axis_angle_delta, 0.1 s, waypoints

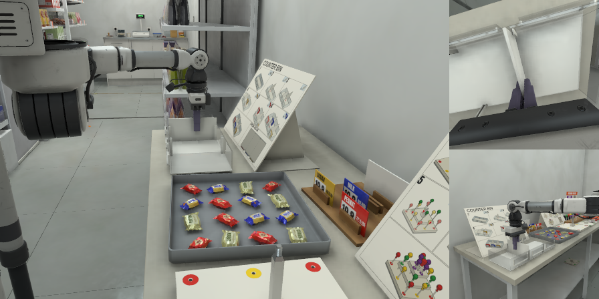R 673 395 905, 0 0 -100, 30 96 0, 3. Base. Camera 228 -662 1247, 44 83 -35, 89 -46 2

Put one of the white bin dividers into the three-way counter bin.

position: 0.0 -0.1 0.0; rotation: -0.76 -0.64 -0.10 0.2; gripper: 4.3
base: 0.0 0.0 0.0
